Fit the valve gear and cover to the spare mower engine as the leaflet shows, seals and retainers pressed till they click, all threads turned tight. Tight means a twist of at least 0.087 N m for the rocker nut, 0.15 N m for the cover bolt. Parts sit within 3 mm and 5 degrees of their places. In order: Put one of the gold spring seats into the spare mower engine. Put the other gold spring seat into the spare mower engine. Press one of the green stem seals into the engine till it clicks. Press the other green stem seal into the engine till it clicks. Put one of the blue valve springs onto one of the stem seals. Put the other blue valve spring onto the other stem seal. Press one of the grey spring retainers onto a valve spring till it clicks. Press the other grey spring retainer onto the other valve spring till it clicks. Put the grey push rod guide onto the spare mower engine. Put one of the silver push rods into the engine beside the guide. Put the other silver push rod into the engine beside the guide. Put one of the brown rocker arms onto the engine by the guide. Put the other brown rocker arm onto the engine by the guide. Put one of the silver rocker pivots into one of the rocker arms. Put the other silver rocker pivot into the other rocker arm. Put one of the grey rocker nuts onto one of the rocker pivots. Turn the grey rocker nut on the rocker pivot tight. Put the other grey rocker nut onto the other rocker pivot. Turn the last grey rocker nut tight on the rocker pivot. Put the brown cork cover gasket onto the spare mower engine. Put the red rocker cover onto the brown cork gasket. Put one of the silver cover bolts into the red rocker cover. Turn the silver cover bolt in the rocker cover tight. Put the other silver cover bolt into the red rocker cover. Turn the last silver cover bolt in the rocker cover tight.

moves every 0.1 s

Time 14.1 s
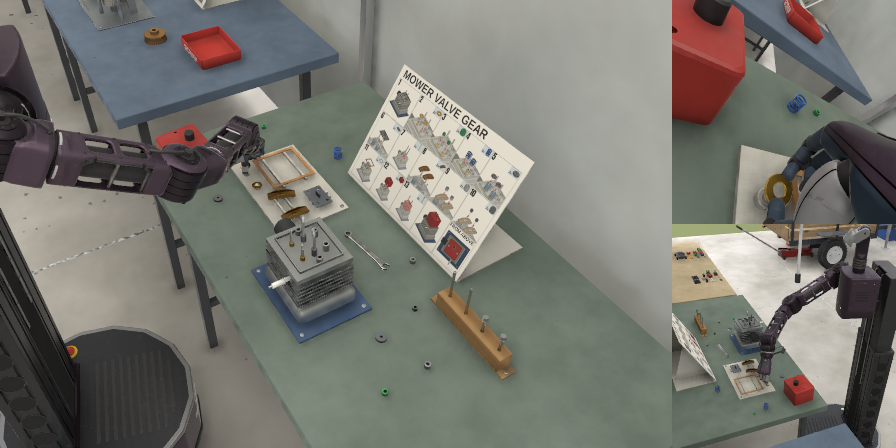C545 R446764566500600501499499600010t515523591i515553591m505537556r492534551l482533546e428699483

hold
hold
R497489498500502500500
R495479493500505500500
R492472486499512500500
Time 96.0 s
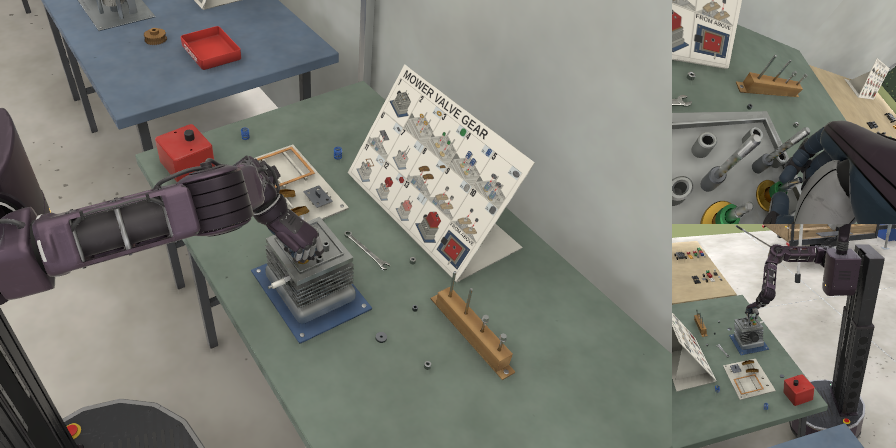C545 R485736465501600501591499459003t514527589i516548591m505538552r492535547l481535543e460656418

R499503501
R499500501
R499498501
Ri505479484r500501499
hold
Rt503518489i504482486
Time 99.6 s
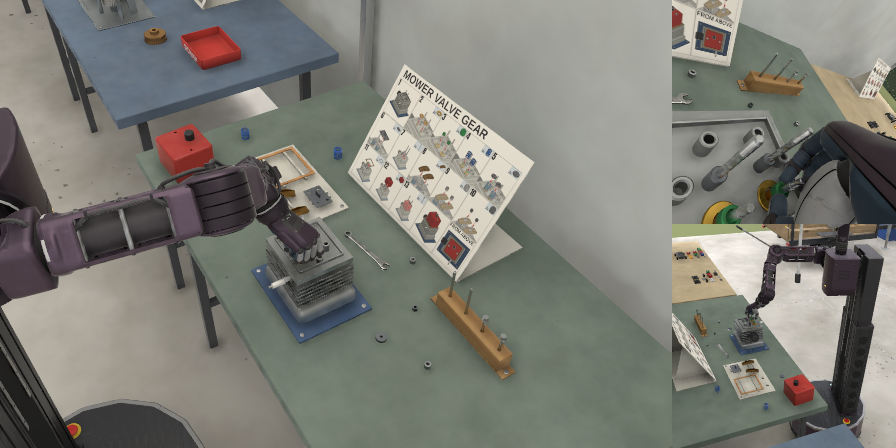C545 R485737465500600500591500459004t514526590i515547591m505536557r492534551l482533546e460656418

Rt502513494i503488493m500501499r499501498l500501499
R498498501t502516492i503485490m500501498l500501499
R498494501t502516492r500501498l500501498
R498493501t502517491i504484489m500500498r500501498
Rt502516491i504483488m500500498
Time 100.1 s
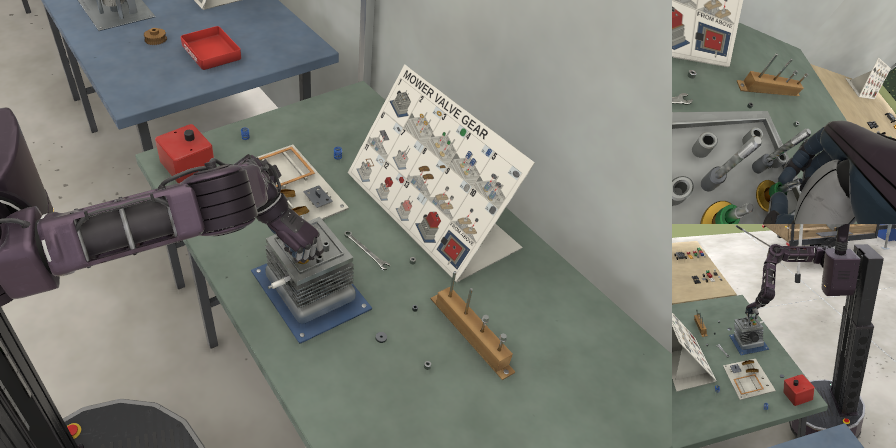C545 R485736466500600500591500459003t514528591i515547593m505537554r492536548l482535544e460655418

Rr500501498
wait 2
Rt502513493i503487490
Rt501504498i501495497
Rt500499500i500501500
Rt500497500i500503500
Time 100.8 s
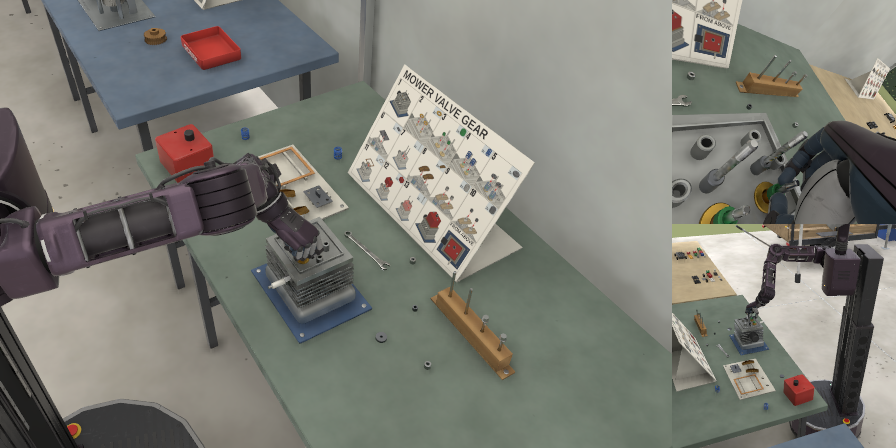C545 R485735466500600500591500459003t514527591i515547593m505537553r492536547l482535543e460655418

Rt500494500i499506500
R499500500t500496500i499508499m500499504r500499501l500500501
Rm500500505r500498505l500498505
Rt500501500i500502499m500500506r500499504l500499504
Rm500500505r500500504l500499502
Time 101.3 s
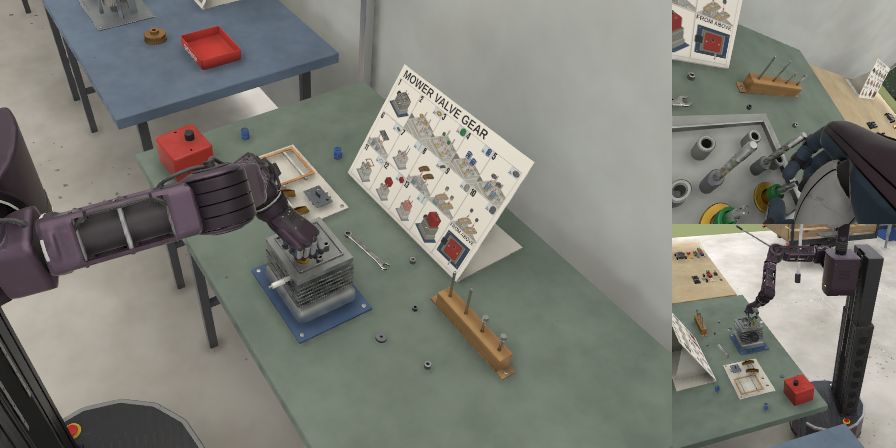C545 R485735466500600500591500459011t514523591i514555592m505537558r492534551l482533547e460655418

R499497500m500500504r500499504l500500501
R499495500r500499504l500500501e499493501
R499491500e498488503
R499489501m500500501l501499502e497485504
R498486501l501499502e497484502
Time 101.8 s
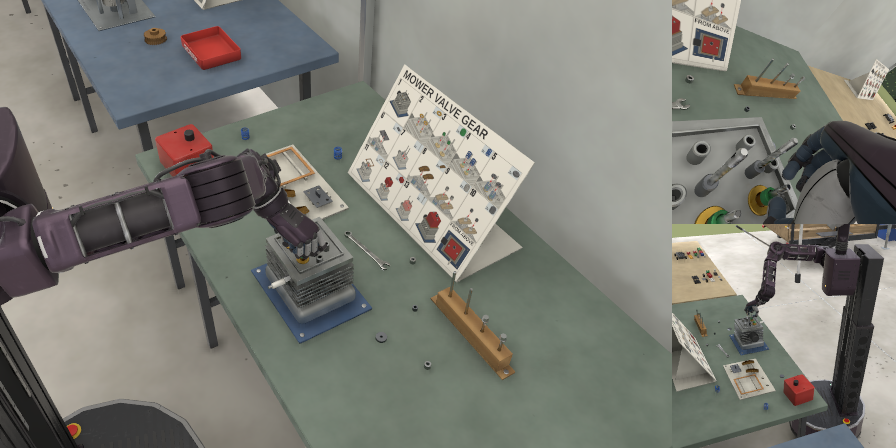C545 R485733465500600500591500459010t514524591i515555592m505537562r492534555l481533548e460651418

R498484501e497484501
R498488500
hold
hold
hold
Rt500499501i500501502m500500501
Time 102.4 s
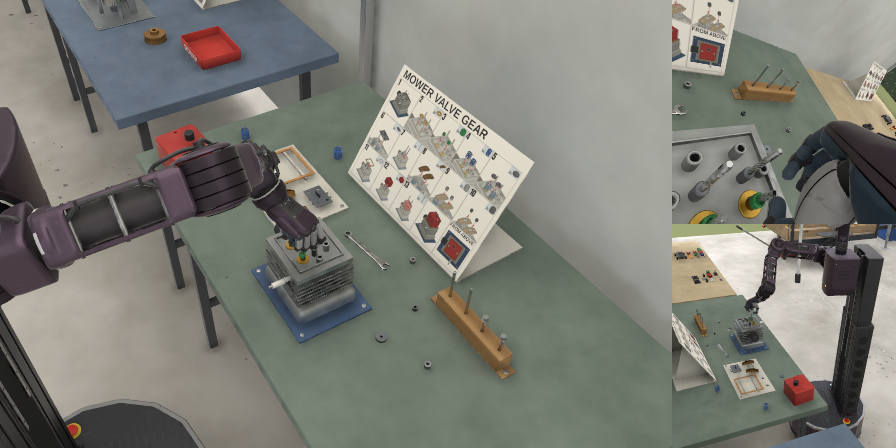C545 R485728466500600500591500459010t514524591i515555592m505537562r492534555l482532550e459647418

Rt501494507i500508509m499501510
Rt500482513i500521513m499510527
Rt501471511i504526510m499535539
Rt498472505i504524503m501546532
Ri502514499m501541515
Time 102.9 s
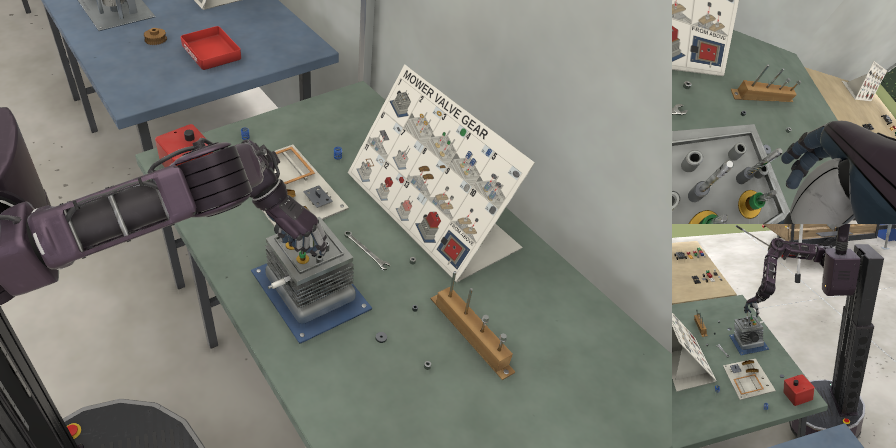C545 R485728466500600500591500459064t515497604i517583605m504565603r492534555l482532550e459647418

Ri503507499m501524502
hold
Ri502500500
Rm500502500
hold
R499498500
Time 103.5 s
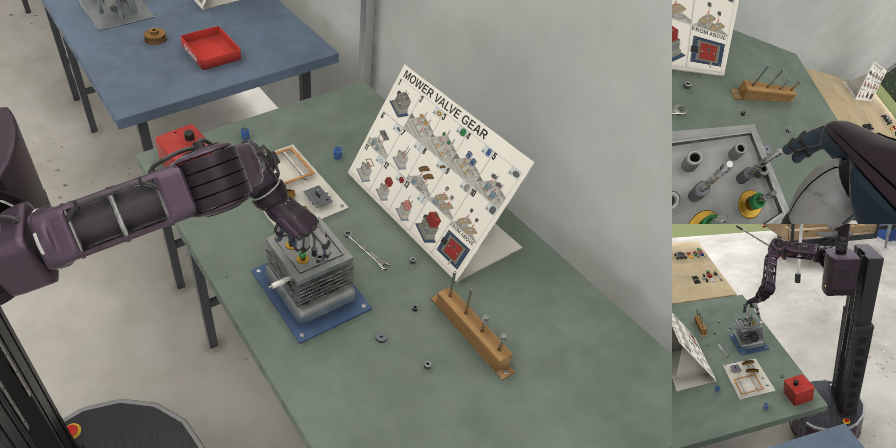C545 R485728466500600500591500459081t513490603i520589604m505590605r492534555l482532550e459647418

R499491500
R499482501
R499470501e493473500
R499463500e491467499
R498463500e491469497
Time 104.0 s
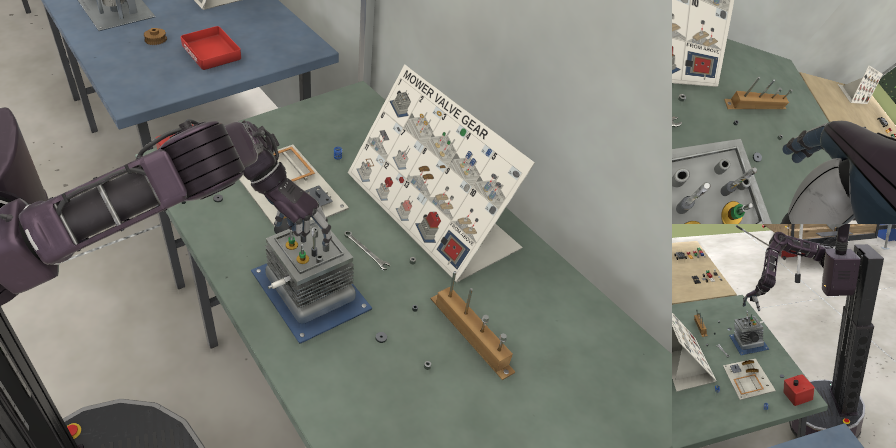C545 R485718466500600500591500459081t513490603i520589604m505590605r492534555l482532550e457638418

R498469500e492475497
R499482500
hold
R499499501
hold
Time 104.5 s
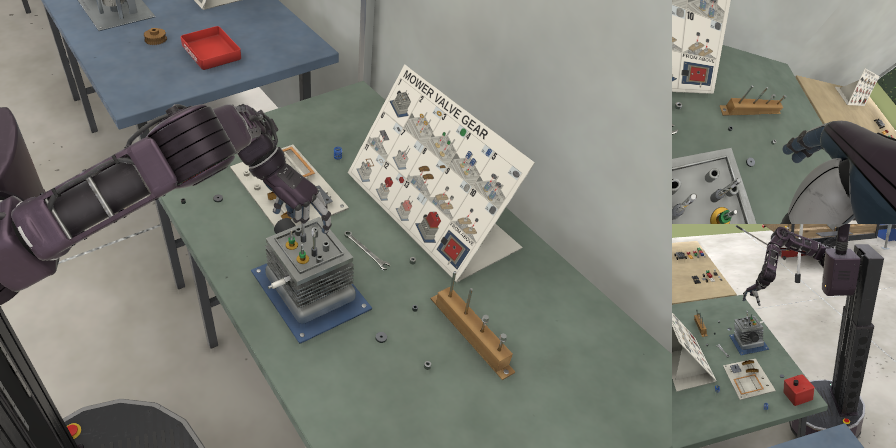C545 R485710466500600500591500459081t513490603i520589604m505590605r492534555l482532550e455631417

hold
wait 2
B500501501
B503506509
B508516522
B514527537
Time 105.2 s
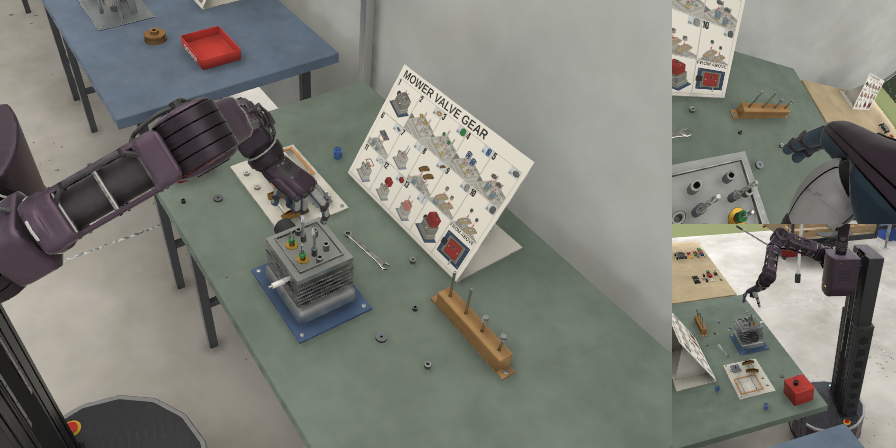C545 R484709471500600501592500462081t513490603i520589604m505590605r492534555l482532550e455632423

B518538551
B521545562
B524552570
B525554574
B524555574
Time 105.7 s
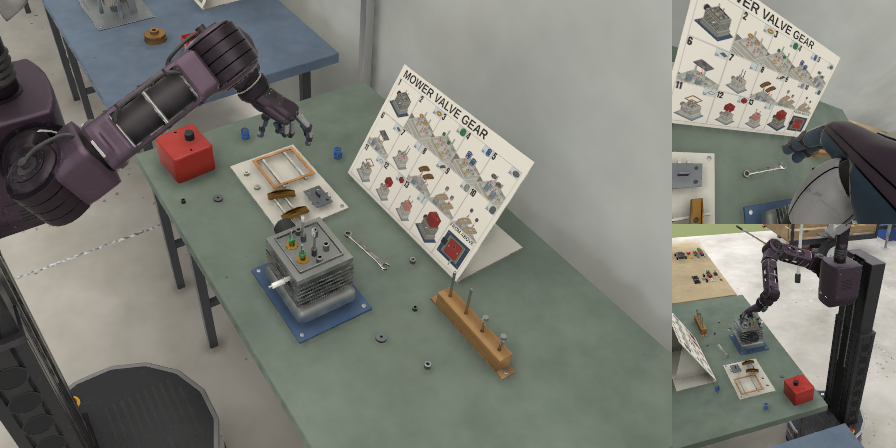C545 R471710532500600500599500486081t513490603i520589604m505590605r492534555l482532550e456632471

B524553573
B522549567
B520542558
B516534546
B511523532
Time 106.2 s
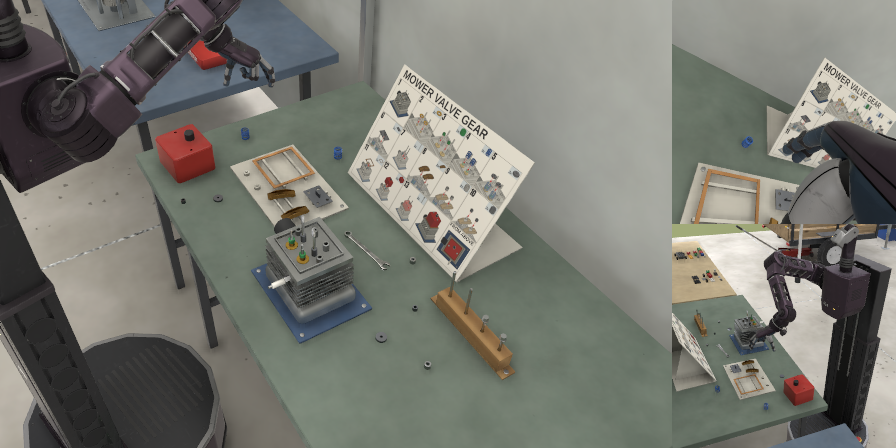C545 R448710579500600500600500507081t513490603i520589604m505590605r492534555l482532550e446631518

B506512517
hold
hold
hold
hold
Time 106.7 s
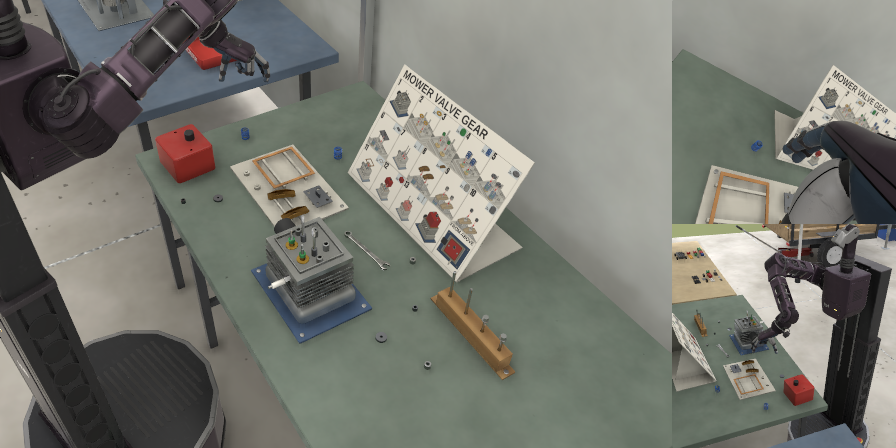C545 R447710581500600500600500509081t513490603i520589604m505590605r492534555l482532550e444631524

hold
hold
hold
hold
hold
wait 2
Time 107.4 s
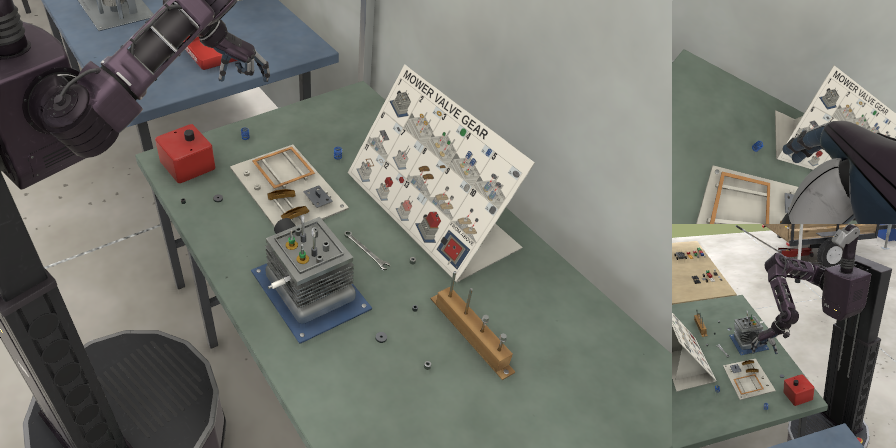C545 R447710581500600500600500509081t513490603i520589604m505590605r492534555l482532550e444632524

R498507505500497500500t500509501i500493501m500494500
R497517511500493500500t500517501i500484501m500488500
R496531517500487500500m500488500
R496541522500481500500t500513500i500488500m500488500e504535510
R496549525500476500500t500512500i500488500m500488500e508547508
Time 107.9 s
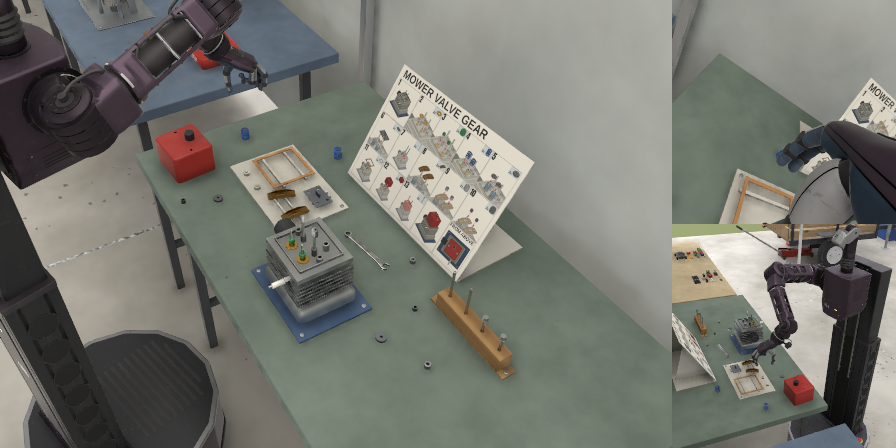C545 R445723589499600499596501529053t513508604i520571605m505575605r492534555l482532550e444640528

R495553526500473500500t500508500i500493500m500488500e511559504
R495555525501473499500t500506500i500495500m500490500e510564501
R496554524501474499500i500497500m500495500
R496548520501477500500t500502500i500498500m500499500e501558495
R497538515501481500500t501512498i499493499m500496499r500500499l500501499e500550493
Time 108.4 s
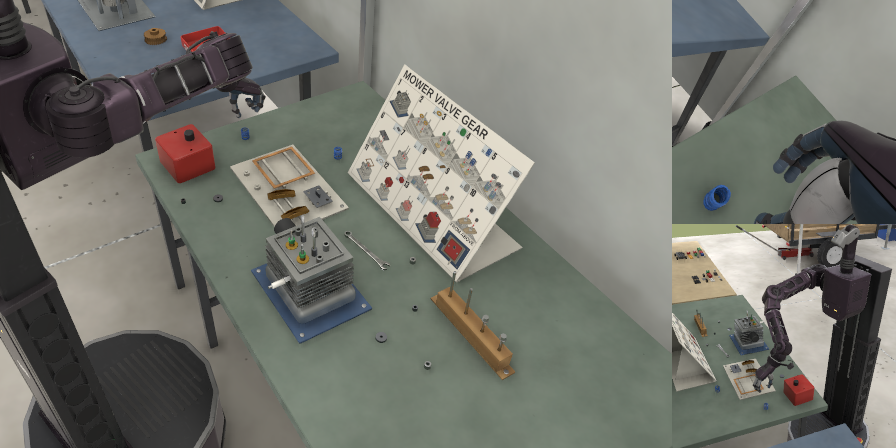C545 R443748600500600499576501565036t513516604i520563605m505564605r492534555l482532550e447668529

R499530508501488500500t500504500i500498500m500497500r499500500l500501500
R499522505502493499500t501512498i500493499m500492498r500500498l500500499
R498512503t499494501i501503501m500501501r500500501l500500501
hold
R499500500500500500500
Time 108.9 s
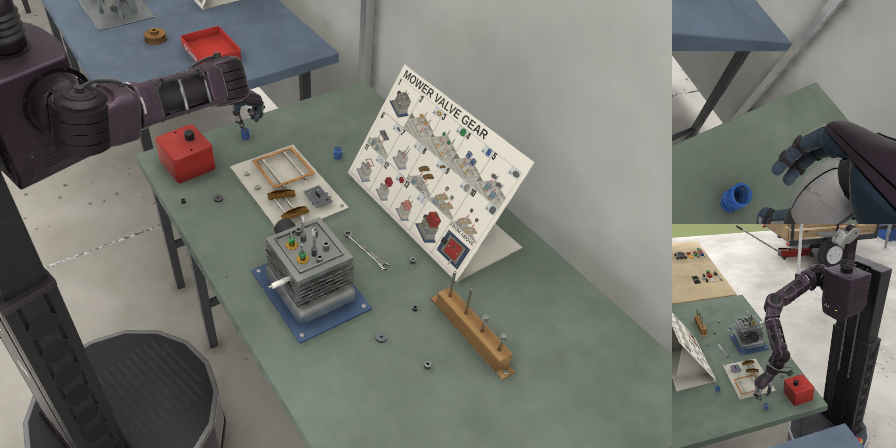C545 R443755602500600500570500572031t513518604i520562606m505562605r492534556l482533550e445679528

Ri500501500m500502500
hold
hold
R495504504e495509501
R492510507e490518501
R491515507e487523502
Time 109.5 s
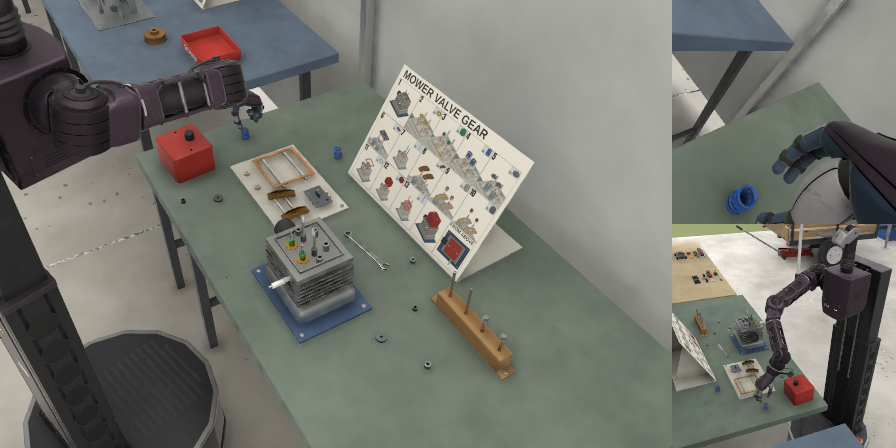C545 R442757603500600500570500572034t512516605i520562606m505563605r492534556l482533550e443682528

R494516505e488522500
R496515503e490518498
R498511501e493514498
R498508500e495511498
R498506500e496509498
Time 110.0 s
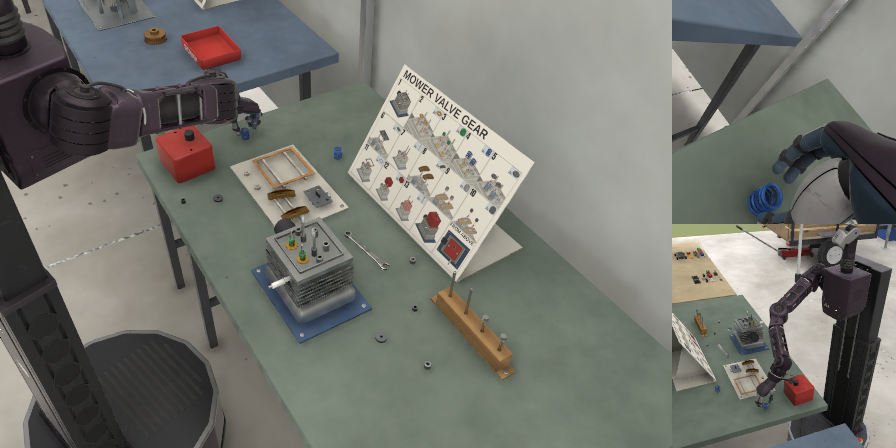C545 R441763605500600500570500572034t512516605i520562606m505563605r492534556l482533550e439690528

R499504500e497507498
R499503500e498506498
hold
hold
hold
Rt500506500i500494500m500495500
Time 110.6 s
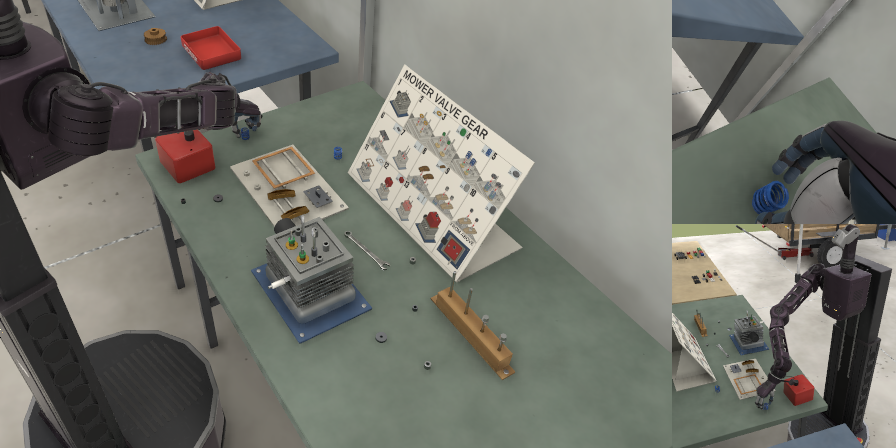C545 R441765605500600500570500572034t512516605i520562606m505563605r492534556l482533550e438692527

hold
Ri500494500m500495500
Rt500505500i500494500m500495500
Rt500504500i500494500m500495500
Rt500504500i500494500m500495500
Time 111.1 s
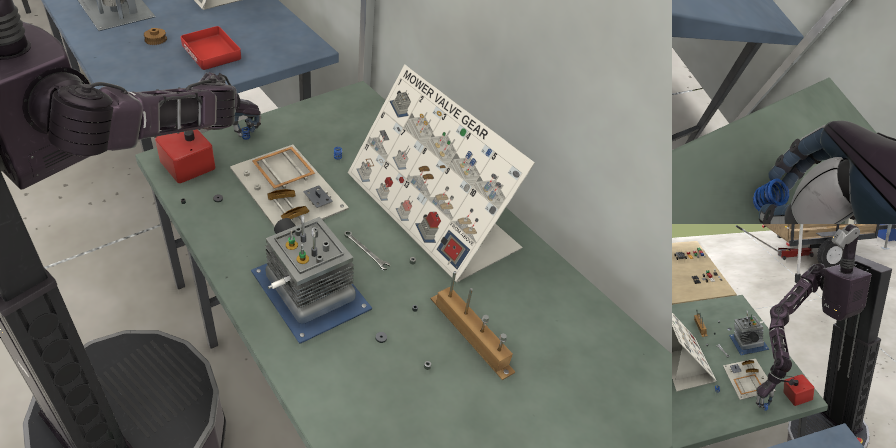C545 R441765605500600500570500572019t512523605i520554606m505555605r492534556l482533550e438692527

Rt500499500i499499500m500495500
Ri499499499m500497500
Rt501507498i499495498m500499499r500500499
Rt501512497i499493498m500499498r500500497l500500498
Rt501510498i500495499m500499499
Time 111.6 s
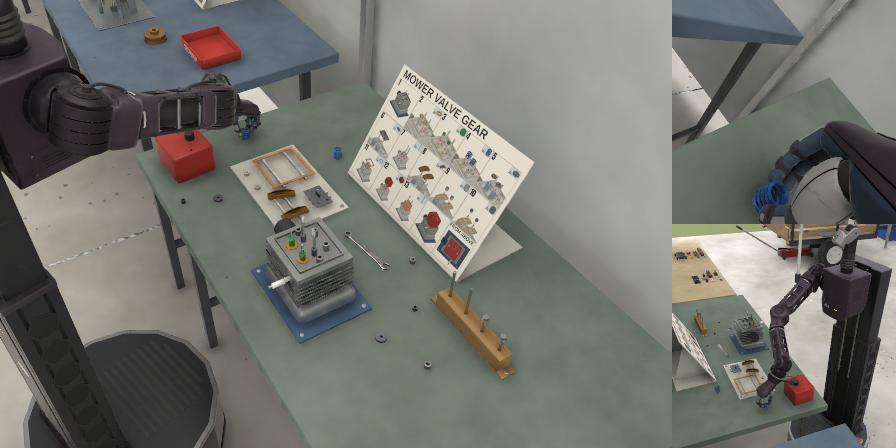C545 R441765605500600500570500572017t512523604i520552606m505553605r492534555l482533550e438692527

R499498499m500498499l501500498
R499495499m500497499r500500498l501500498e502502497
R499493500i499494498r500500498e503502497
R499492500e503501497
R500489500r500500498l500500498
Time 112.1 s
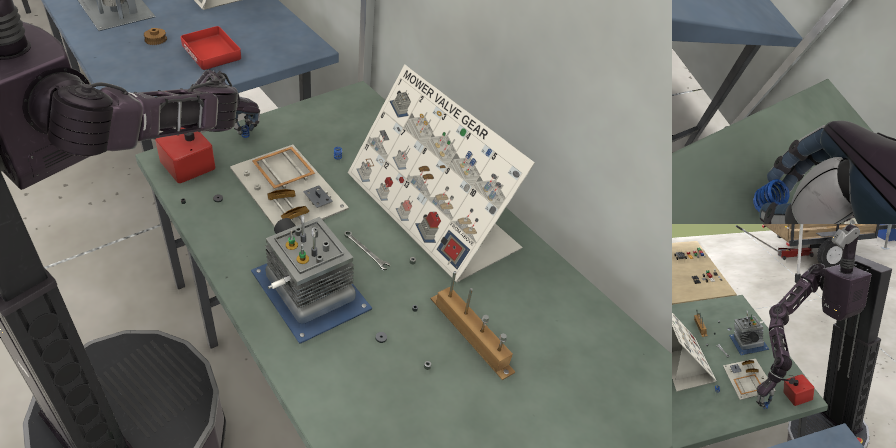C545 R440763605500600500570500572016t512524605i521552606m505553605r492534551l482533547e439693526

R500487499
R499490499r500501498
Rt501509498l500501499
R499499500
Rr500501499l500501499
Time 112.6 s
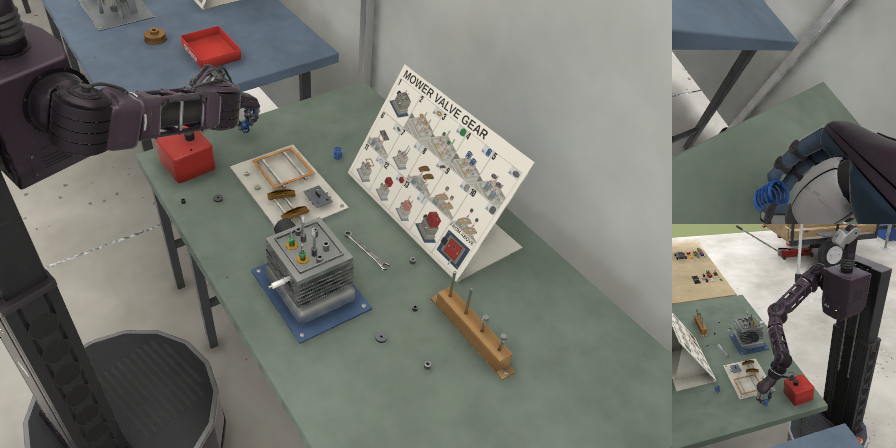C545 R441760605500600500570500572016t512524605i521552606m505553605r492535549l482534545e441691526

hold
R499495500
R499486500t501510498m500496499r500501499
R499477500l500500499
R499470499500501500500
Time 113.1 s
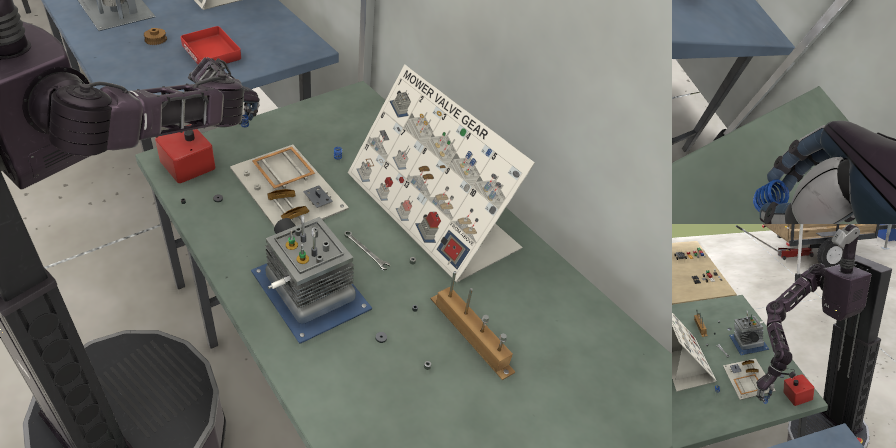C545 R441755605500600500570500572016t512524605i521552606m506553605r492536548l482535544e443689526

R499474499t501510497
R499485499
hold
hold
hold
B499500497
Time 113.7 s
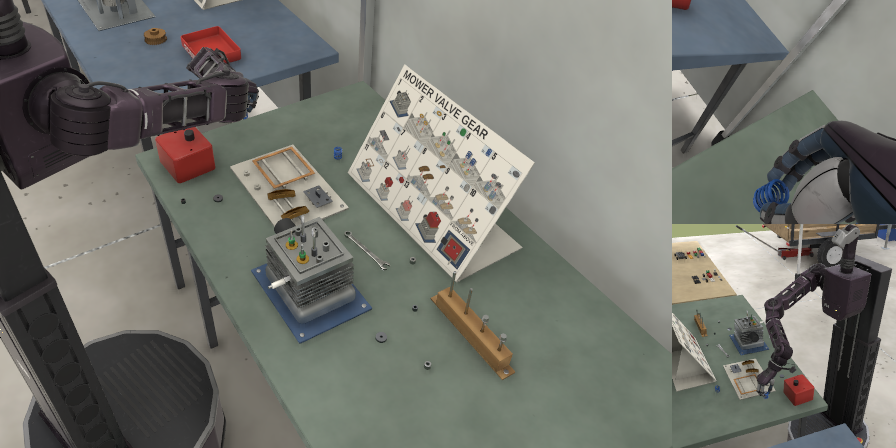C545 R441749605500600500570500571016t512524604i521552606m506553605r492536548l482534543e445686525

B495500486
R499499500 B489500471
B483500457
B478500444
B474500434
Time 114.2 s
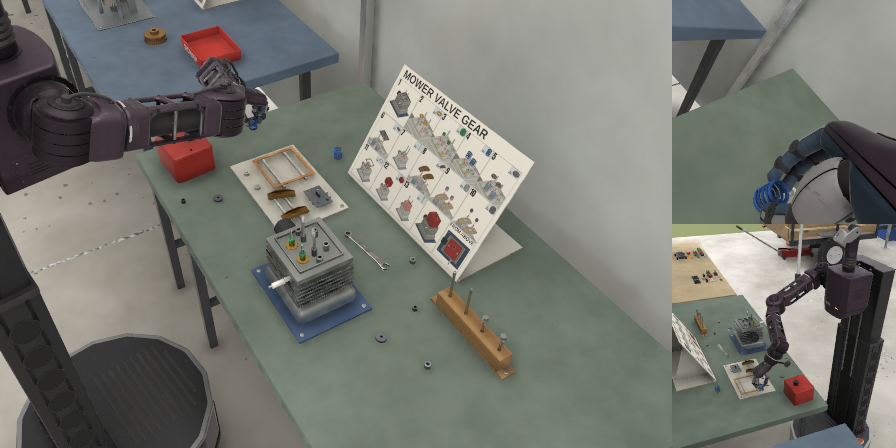C545 R449748590500600500578500562016t512524604i521552606m506553605r492536548l482534543e445686510

B472500428
B471501426
B471501425
B473501429
B476500437
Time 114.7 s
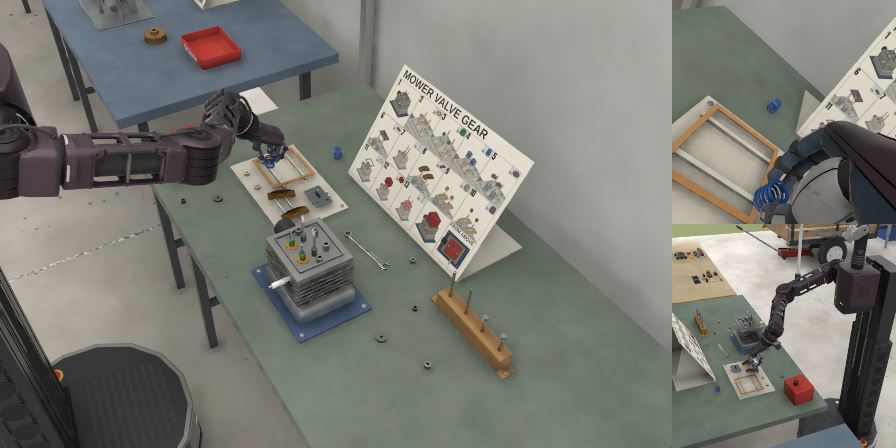C545 R462748552500600500592500540016t512524604i521552606m506553605r492536548l482534543e437686477

B479500445
B484500458
B490500474
B495500489
hold
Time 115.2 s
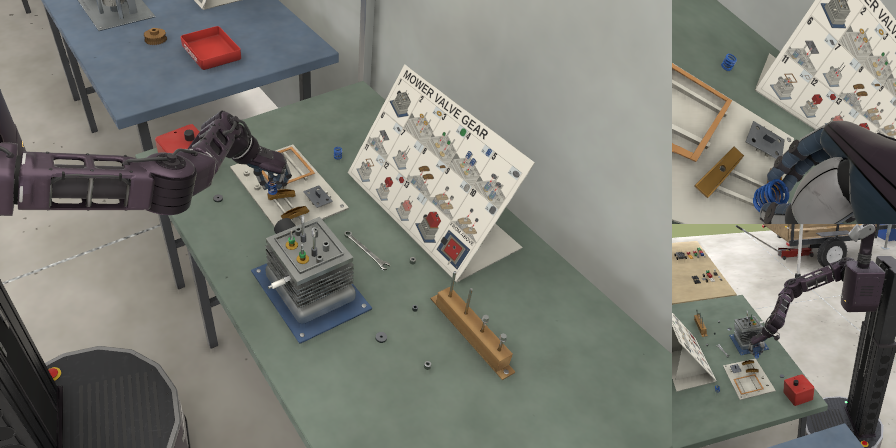C545 R465748532500600500596500527016t512524604i521552606m506553605r492536548l482534543e430686461

hold
hold
hold
hold
R494491492500503500500t502510498m499496498r499500499l500501499
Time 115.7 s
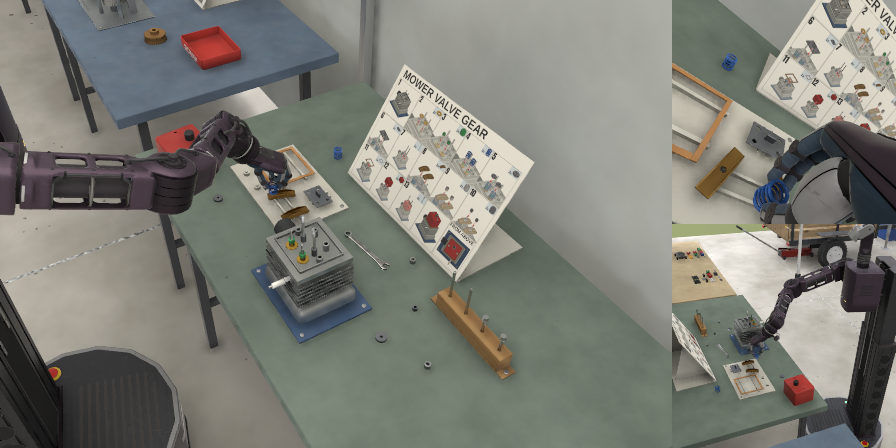C545 R465748532500600500596500527016t512524604i521552606m506553605r492536548l482534543e430686461

R488482483500506500500
R484474469500511500500e515478473
R482472458500515500500e517465470
R484470450500518500500e516455470
R489471447500519500500e513445470
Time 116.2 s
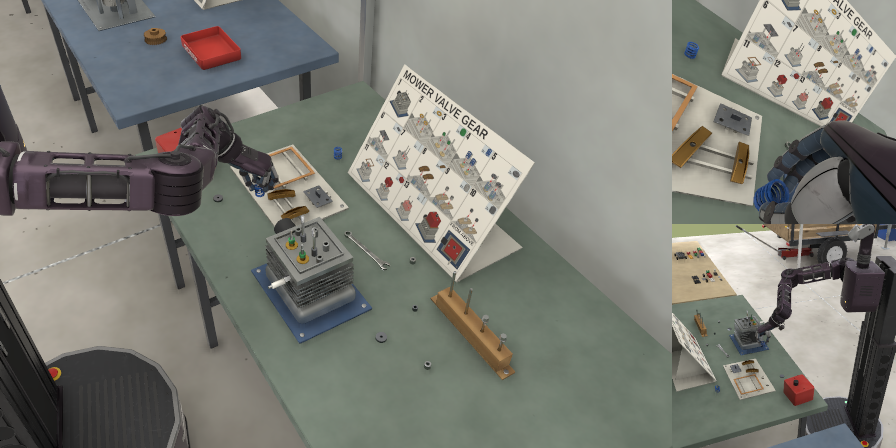C545 R458737517501600501600499509016t513524605i521552606m505552605r491536547l481535542e436674449

R498472445500520500500e509445473
R505473444499520501500
R514473446499520501500e499449474
R521476448499520501500e495448478
R529478453500519500500e493454484
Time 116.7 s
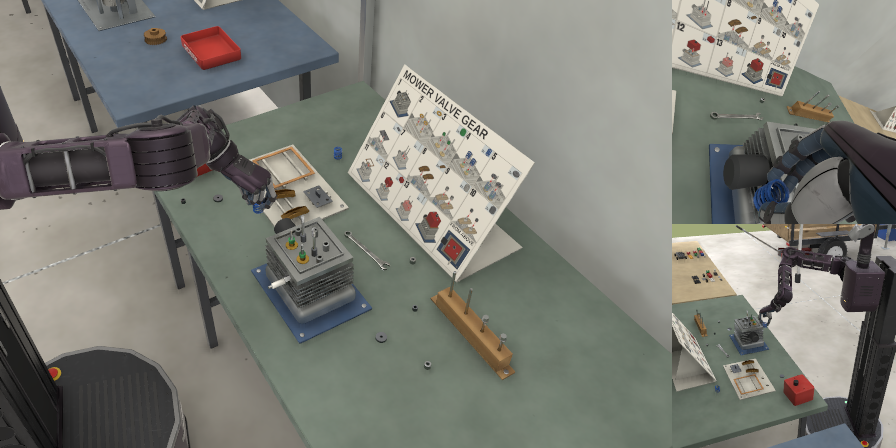C545 R463725491501600501597499476016t513524605i521552606m505552605r491536547l481535542e438649436

R533482460500518500500e494473484
R532487469500515500500e497488487
R526494478499510500500t500510497
R520499486499505500500
R513503492
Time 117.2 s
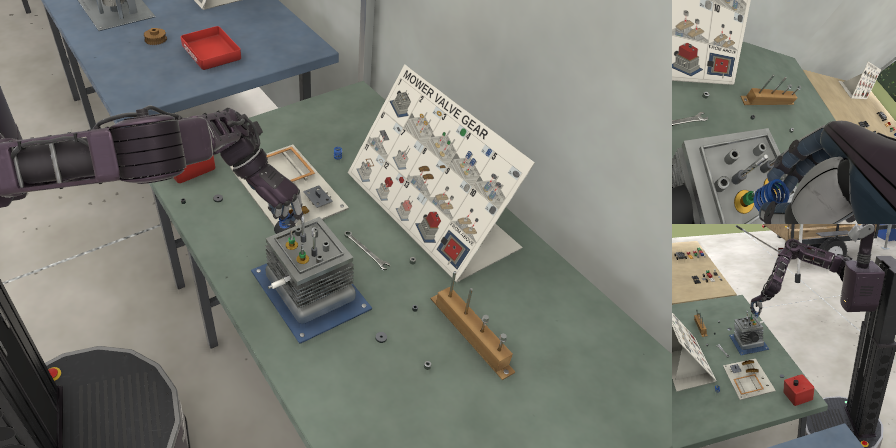C545 R477720476501600501590500456016t512524605i521552606m505552605r491536547l481535542e436643430

R506503496500501499500
Rt500509498m501497499
Rt500507498i498495499m501498499r500500501l501499501
R499499501l501499502
Rr500500502
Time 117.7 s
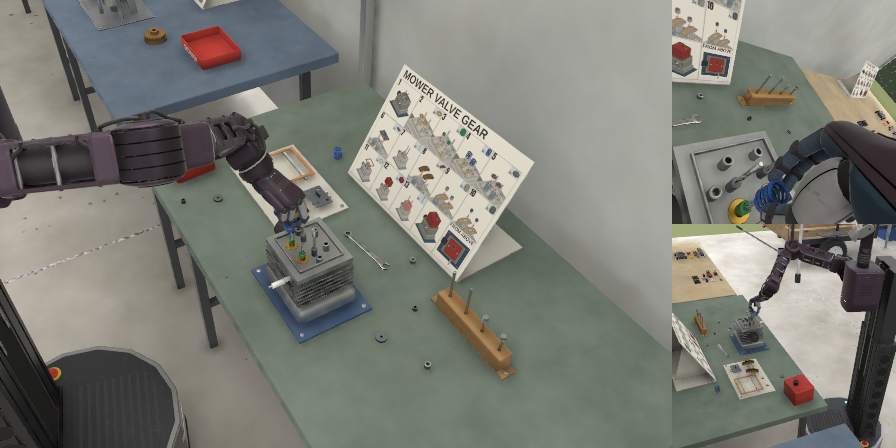C545 R479721475502600501589499455016t512524605i520552606m506553605r491536548l482535543e436644429

Rt501508498i499495499
R499500502502500501500
R499504503
R499511502
R499516501500499500500
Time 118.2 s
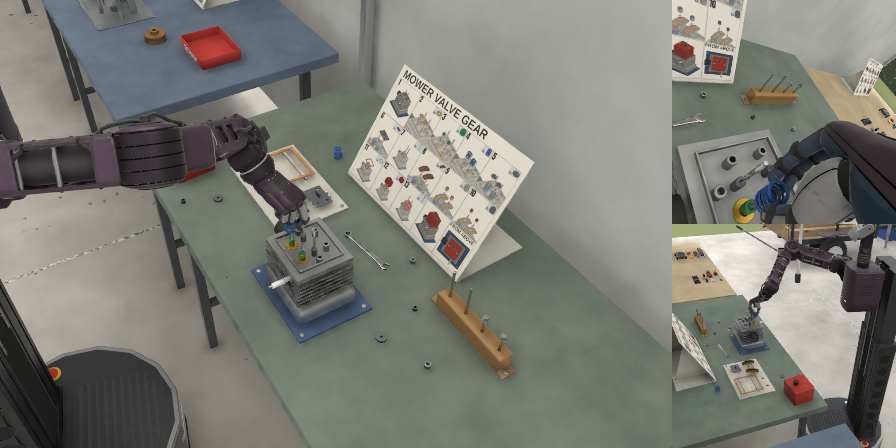C545 R479722476500600503589501455017t512524604i520552606m506553605r491536549l482534544e437645429

R500517501
R499515500
R499513501
R498510501
R499507501
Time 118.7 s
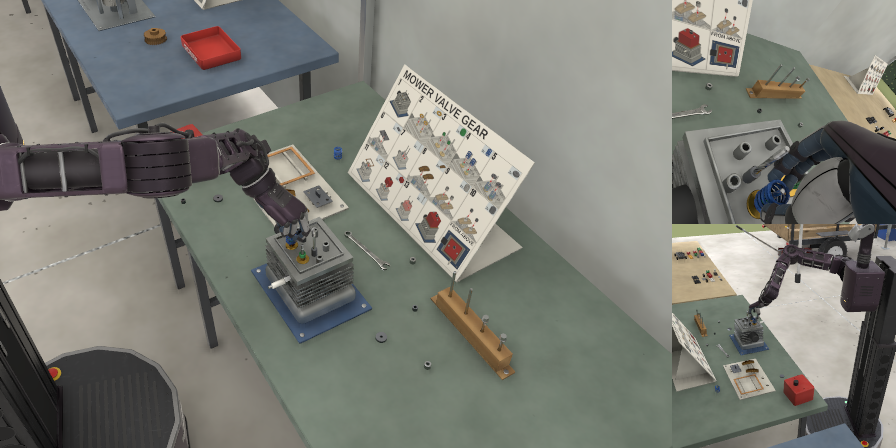C545 R479730476500600503590501456017t512524604i520552606m506553605r491536549l482534544e438650430

R499504500
R499503500e500499503
hold
R499500501
hold
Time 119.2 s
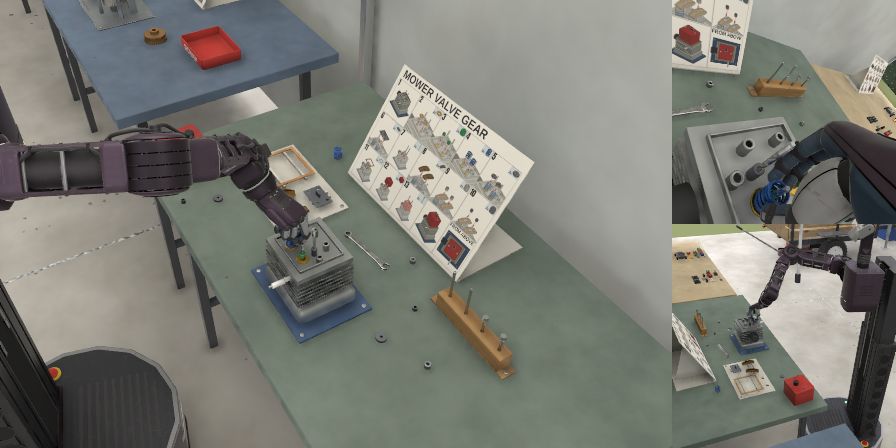C545 R479732476500600503590501456017t512524604i520552606m506553605r491536549l482534544e438651431

hold
Rt501504499i500497499m500499499
Rt500499500i500499500m500499500
Rt500498500i500502500m500502500
Rt500496500i499505500m500504500
Rt500495500i500509499m500507500r500500501l500500501
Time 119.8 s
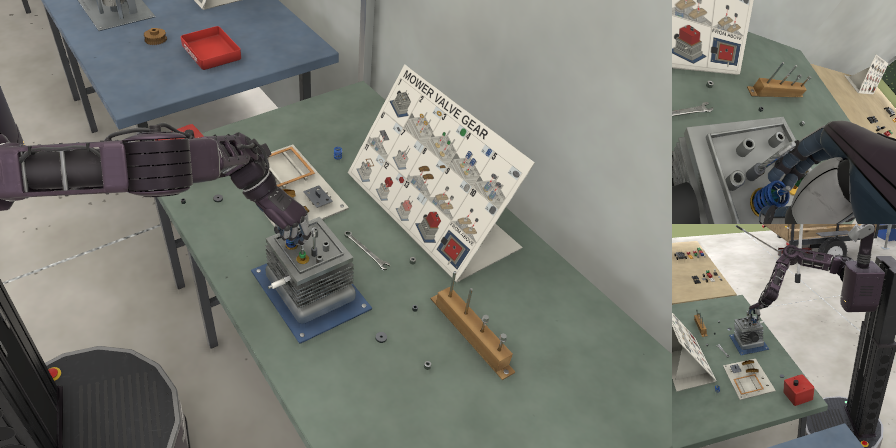C545 R479732476500600503590501456021t512521605i520554606m506555605r491536549l482534544e438651431

Rt501497500i500507499m500504500r500500502l500498502
Rt501499500i500503499r500498505l501498503
Rt501501500l501499503
R499498501i500499500l501499502
R499496501r500500502
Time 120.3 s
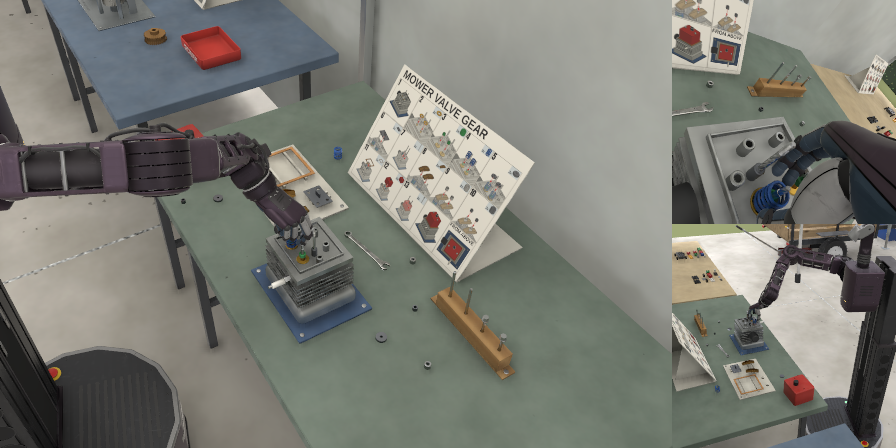C545 R479732476500600503590501456028t512519605i520560605m506559605r491534554l482532548e438651431

R499493501l500500501
R498490500
R498487500
R499484500l500500501
R499486501
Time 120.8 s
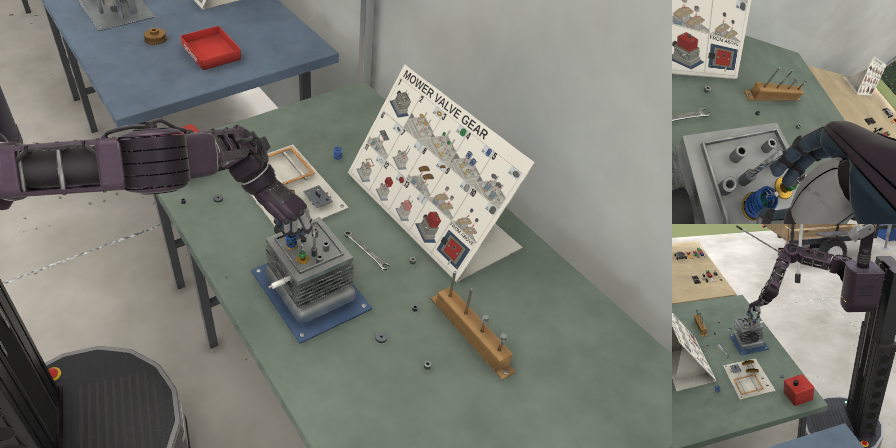C545 R479727476500600503590501456028t513519605i520560605m506559605r491534555l482532549e437648430

R499491501
hold
Rl500501500
hold
R497500501
R490500501
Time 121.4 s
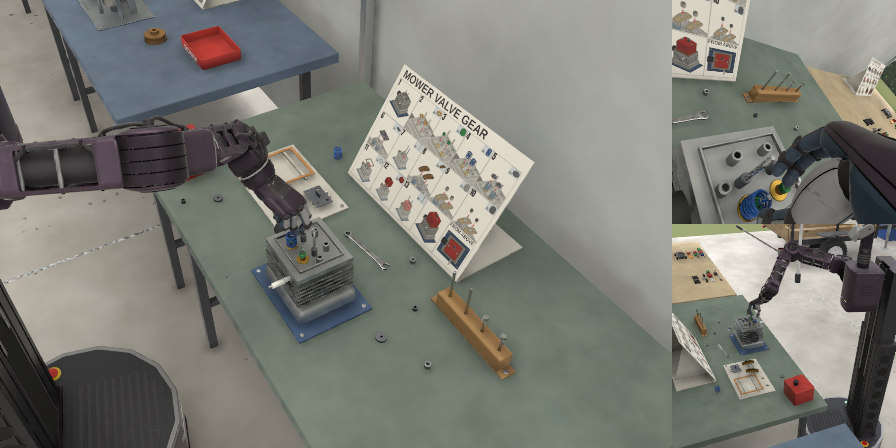C545 R479725476500600503590501456028t513519605i520560605m506559605r491534555l482533550e437647429

R481499500
R469499499e498493495
R459499499e497487499
R458499500e497484504
R464499500e497486505
